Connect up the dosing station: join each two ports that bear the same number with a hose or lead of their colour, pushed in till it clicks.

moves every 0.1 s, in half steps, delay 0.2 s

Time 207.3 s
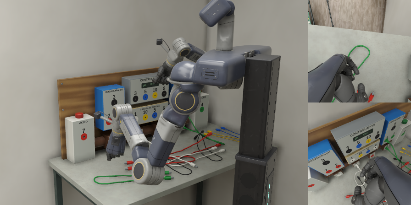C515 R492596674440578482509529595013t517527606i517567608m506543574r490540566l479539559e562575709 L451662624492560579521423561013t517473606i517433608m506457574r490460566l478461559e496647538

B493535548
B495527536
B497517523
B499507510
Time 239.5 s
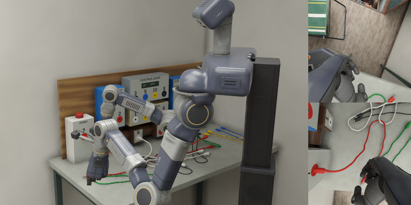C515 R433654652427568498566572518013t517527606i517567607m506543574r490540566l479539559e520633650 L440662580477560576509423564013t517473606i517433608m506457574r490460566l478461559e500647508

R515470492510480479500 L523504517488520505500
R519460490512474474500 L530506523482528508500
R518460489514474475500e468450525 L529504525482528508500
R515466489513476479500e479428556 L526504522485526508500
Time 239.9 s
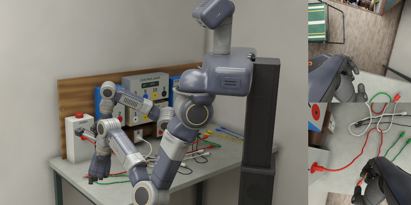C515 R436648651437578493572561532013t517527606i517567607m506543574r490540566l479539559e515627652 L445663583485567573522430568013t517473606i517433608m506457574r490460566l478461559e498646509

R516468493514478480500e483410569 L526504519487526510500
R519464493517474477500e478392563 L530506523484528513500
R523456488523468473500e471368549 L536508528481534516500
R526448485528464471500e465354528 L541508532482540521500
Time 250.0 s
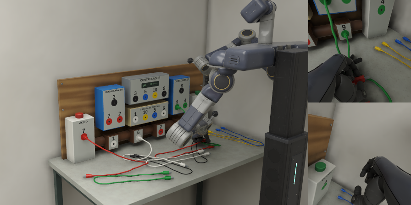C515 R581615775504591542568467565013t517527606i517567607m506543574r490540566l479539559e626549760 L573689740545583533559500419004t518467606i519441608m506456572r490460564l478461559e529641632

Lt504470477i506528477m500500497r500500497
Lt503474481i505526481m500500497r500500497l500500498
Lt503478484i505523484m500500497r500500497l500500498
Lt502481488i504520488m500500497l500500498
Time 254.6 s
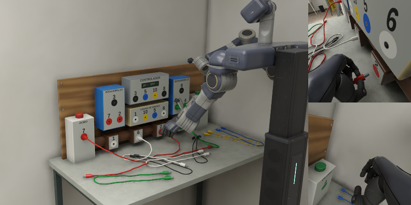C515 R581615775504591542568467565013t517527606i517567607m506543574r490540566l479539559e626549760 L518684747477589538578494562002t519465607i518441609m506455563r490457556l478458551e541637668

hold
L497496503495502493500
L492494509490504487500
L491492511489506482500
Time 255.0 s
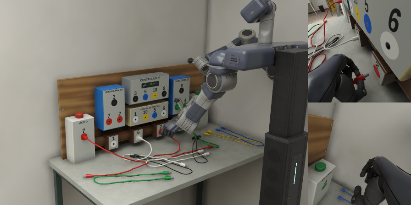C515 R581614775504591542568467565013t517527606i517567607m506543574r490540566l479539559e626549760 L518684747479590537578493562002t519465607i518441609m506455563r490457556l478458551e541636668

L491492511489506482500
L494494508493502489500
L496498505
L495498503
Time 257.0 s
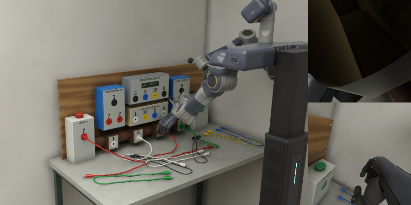C515 R581614774504591542568467565013t517527606i517567607m506543574r490540566l479539559e626549760 L513683753490595529578489562002t516463606i518439608m506455563r490457556l478458551e540628678

L489496525502498501500t506473478i507531476
L489494528
L489494528503500500500
L493494523t509475480
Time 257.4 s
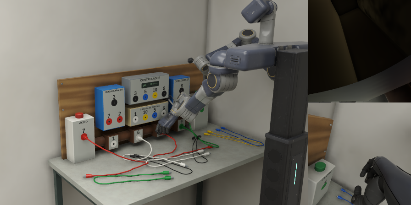C515 R581614774504591542568467565013t517527606i517567607m506543574r490540566l479539559e626549760 L512684755489595529576489564000t513461605i518437608m506455563r490457556l478458551e541626681

hold
hold
hold
L495496515t505487492i504519491
L498496509t500501500i500501500
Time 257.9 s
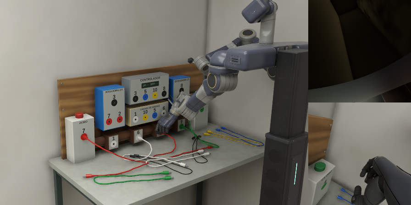C515 R581614774504591542568467565013t517527606i517567607m506543574r490540566l479539559e626549760 L512684755489595529575489565000t513461604i518436608m506455563r490457556l478458551e542625682

L502496504t500501500i500499500
L504496498t500503500i500497500
L509488489t500504501i500497500
L517476480t501509501i500496500m500501503r500501502l500501501e487508484
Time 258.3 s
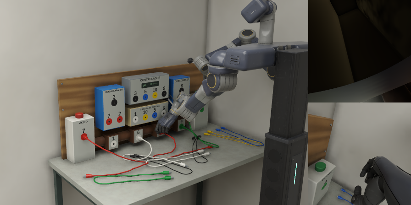C515 R581615775504591542568467565013t517527606i517567607m506543574r490540566l479539559e626549760 L512683756489595530576488564002t513462604i517434609m506455563r490457556l478458551e541627680

L530454462t502508501i499496499m500501507r500504504l500501504
L537436450t503506501i500500499m500502507r500501505l500501503
L533440455t503503501i500503499m500501507r500501503l501501505
L524454465m500500505r500499504l501501504
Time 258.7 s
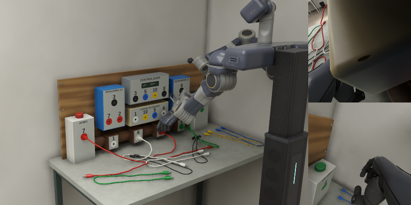C515 R581615775504591542569467565013t517527606i517567607m506543574r490540566l479539559e626548760 L517676750489595530576488564012t514470605i517430608m506456567r490459559l478459554e538631674

L513474482l501501504
L505492494r500500503
Lt501500500m500500501r500500502
Ll500500501
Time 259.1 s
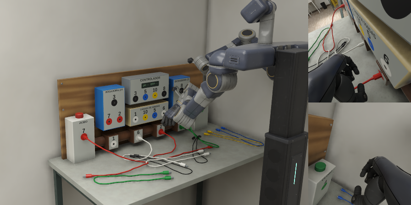C515 R581614775504591542568467565013t517527606i517567607m506543574r490540566l479539559e626549760 L521668744489595530576488564013t516472606i517433608m506457573r490459563l479461558e538632671

R501500496 L500498497r500501501
R496504489503498497500e482500493 L499500492500506500500r500501501
R489510482506496492500e463498482 L497500485502516501500r500501501
R479516472512494486500e439496466 L495502472503528503500
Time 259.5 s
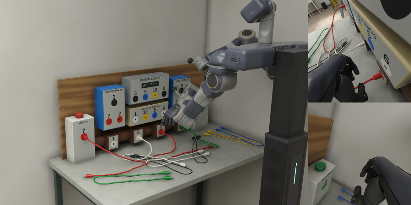C515 R581615774505590543568466565013t517527606i517567607m506543574r490540566l479539559e625548759 L521668744490595530577488563012t517472606i517433608m506457574r490460565l479461560e537632671

R474520462516492482500e426498455 L493502459504538501500
R478516468513494485500e436502458 L493504452506548500500
R485512477509496489500e456502468 L495504448506554500500e495538398
R495506488e477502483 L495504448504554501500e507534396
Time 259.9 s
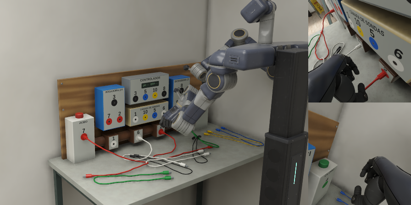C515 R576619769513585551560452564013t517527606i517567607m506543574r490540566l479539559e612548751 L520669737499594535591487539012t517472606i517433608m506457574r490460566l479461560e535639655

L493504449506554500500e525532397
R504500501500500500500 L495504451506554500500e541530403
L495502451504554498500
L492502448504556498500
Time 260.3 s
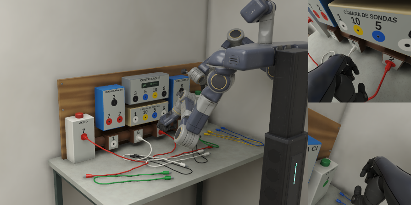C515 R575620767514584553558450564013t517527606i517567607m506543574r490540566l479539559e609548749 L519670726514592536599486498012t517472606i517433608m506457574r490460566l479461560e540647633

L490504450504554498500
L492502454504550498500e539506457
L493502459504544498500e516500466
L495502469501532498500
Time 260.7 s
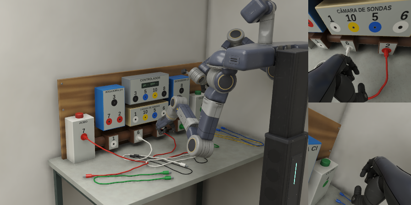C515 R575620767514583553558450564013t517527606i517567607m506543574r490540566l479539559e609548749 L518670716529590531590485459012t517472606i517433608m506457574r490460566l479461560e552650620

L497502479501520498500
L499500489500510500500
hold
hold
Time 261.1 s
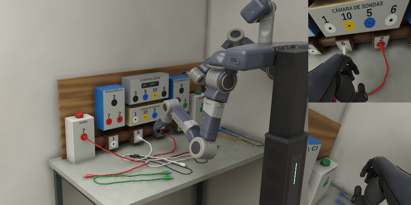C515 R575620767514584553558450564013t517527606i517567607m506543574r490540566l479539559e609548749 L517670711535590527581485444012t517472606i517433608m506457574r490460566l479461560e553650617

hold
hold
L503500500
L504502498
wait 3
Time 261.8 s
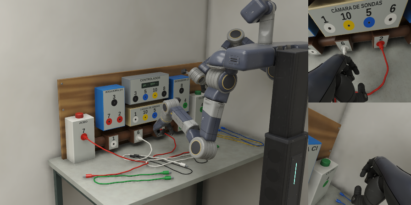C515 R575620767514583553558450564013t517527606i517567607m506543574r490540566l479539559e609548749 L517671711535590526581485444012t517472606i517433608m506457574r490460566l479461560e553650617

B497500496
B488499483
R507498498 B476498465
L508494497500500500500 B464498450
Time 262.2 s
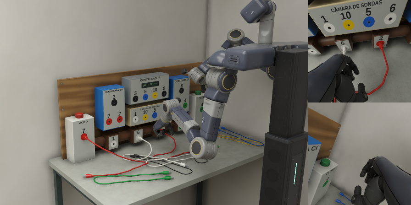C515 R576620767515584553559450563013t517527606i517567607m506543574r490540566l479539559e612548748 L518671712535590526581485443012t517472606i517433608m506457574r490460566l479461560e554650617

B457497441
R508496494 L508496494 B455497438
B458497441
B465498450
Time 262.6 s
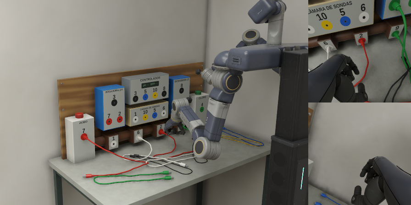C515 R608619761523583550568450553013t517527606i517567607m506543574r490540566l479539559e641548735 L541670715539590520571484431012t517472606i517433608m506457574r490460566l479461560e561650616

B476499464
B489500482
hold
hold
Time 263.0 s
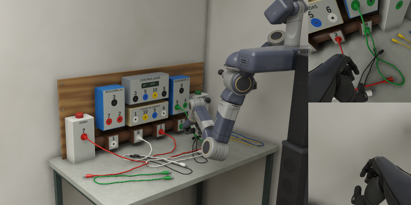C515 R632619751529584547575450544013t517527606i517567607m506543574r490540566l479539559e658548724 L560670715541590515561485422012t517472606i517433608m506457574r490460566l479461560e564650615

hold
hold
hold
hold
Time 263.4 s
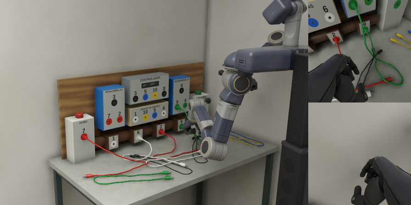C515 R631620753529584546574450544013t517527606i517567607m506543574r490540566l479539559e657548724 L558671716542590514561484422012t517472606i517433608m506457574r490460566l479461560e565650615

hold
hold
hold
L496502489500506500500
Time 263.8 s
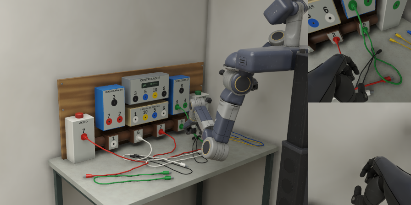C515 R631620752529583547575450543013t517527606i517567607m506543574r490540566l479539559e658548724 L559671715542590514561484422012t517472606i517433608m506457574r490460566l479461560e565650615

L490504475503516500500
L481506458506528500500
L470510443507538501500
L463514432506548500500
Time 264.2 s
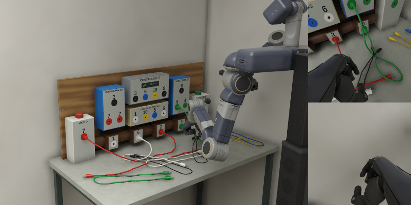C515 R631620752529584547575450544013t517527606i517567607m506543574r490540566l479539559e658548724 L557672712543590512554485417012t517472606i517433608m506457574r490460566l479461560e567650611

L460518427507554498500
L458518422508556497500
L458516422508556497500
L460514424507556495500
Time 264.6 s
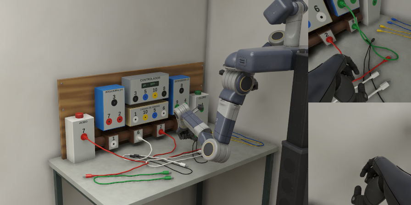C515 R631620752529583547575450544013t517527606i517567607m506543574r490540566l479539559e658548724 L549675697546589501521490403012t517472606i517433608m506457574r490460566l479461560e561646602

L462516425507556495500
L462516425505554494500e438462489
L463514426505554494500
L465514433505550494500
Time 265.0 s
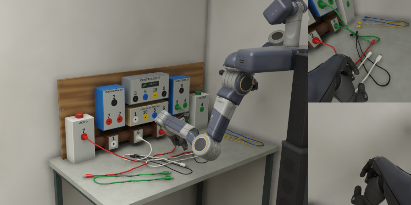C515 R631620752529583547575450544013t517527606i517567607m506543574r490540566l479539559e658548724 L540679680547587486479495402012t517472606i517433608m506457574r490460566l479461560e549639598

L472512444504542495500
L481508460503530497500
L490504475501518498500
L498500487500510500500
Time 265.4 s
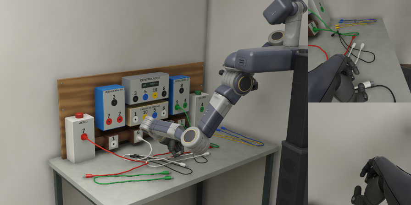C515 R631620752529583547575450544013t517527606i517567607m506543574r490540566l479539559e658548724 L532682666543586473448500415012t517472606i517433608m506457574r490460566l479461560e540634599

hold
hold
hold
hold
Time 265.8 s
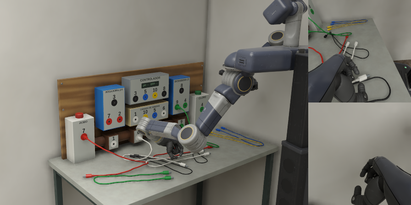C515 R631620752529583547575450544013t517527606i517567607m506543574r490540566l479539559e658548724 L531682663542586471442500418012t517472606i517433608m506457574r490460566l479461560e539633600

hold
L504498501
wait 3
L509508502500498500500
L515520505500496500500
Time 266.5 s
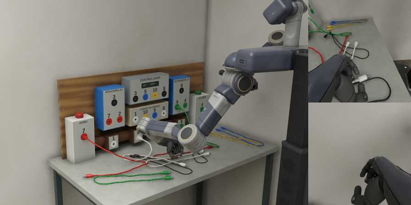C515 R631620752529583547575450544013t517527606i517567607m506543574r490540566l479539559e658548724 L531682664542586471442500418012t517472606i517433608m506457574r490460566l479461560e539633600

L521532510500496503500
L522540511502494504500
L519540508e513510503
L510534503t500496500i500504500
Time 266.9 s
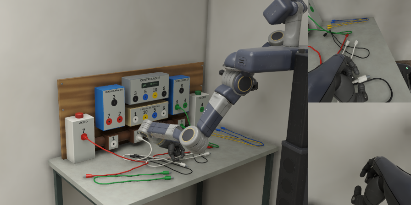C515 R631620752529583547575450544013t517527606i517567607m506543574r490540566l479539559e658548724 L534688666542586472445500417012t517472606i517433608m506457574r490460566l479461560e543636601

L506526502t500495500i500505500
L504516501
L503508500i501505500
Li500499500
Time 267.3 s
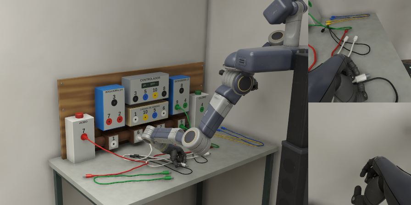C515 R631620752529583547575450544013t517527606i517567607m506543574r490540566l479539559e658548724 L536695667542587473446500416007t517469606i518437608m506457574r490460565l479461559e544637602

Lt500499500i500499500
Lt500498500
Lt500497500
Lt501496498i501506498
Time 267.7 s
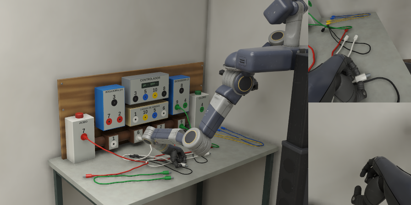C515 R631620752529583547575450543013t517527606i517567607m506543574r490540566l479539559e657548724 L536695667541587474446500416005t518467606i518437608m506457573r490460565l479461559e544637601

Lt502484491i503517491m500500498r500499498l500500499
Lt503475483i505525483m500500497r500500497l500500498
Lt504472480i506526480m500500497l501500498
L503502497i505526480m500500497r500500497l501499498
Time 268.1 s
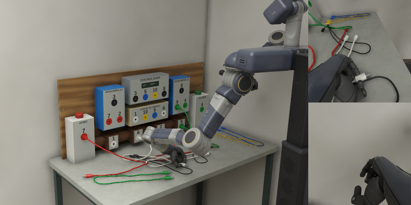C515 R631620752529583547575450544013t517527606i517567607m506543574r490540566l479539559e657548724 L536695667541587474446500416002t518465606i519440607m506457572r490460564l479461558e544637602

L501496496m500500497r500500497l500499498
L503486497t504472479m500500497l500500498
L503466497i507527479m500500497r500500497l500500498
L501444498500498500500t504476482i506525482m500500497l500500498
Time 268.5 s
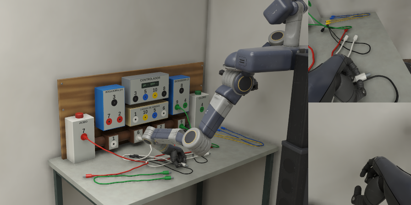C515 R631620752529583547575450543013t517527606i517567607m506543574r490540566l479539559e658548724 L536695667541587473446500416001t518464606i518439608m506457568r491460561l479460555e544637601

L500430506499492502500t503480486i505522485m500500497r499499497l500500498
L503424515499484502500t502484490i504518489m500500497l500499498e495490485
L502428528499472504500t501487493i503515492m500500497r500499497l500499498
L499438541496458507500m500499498r500499498
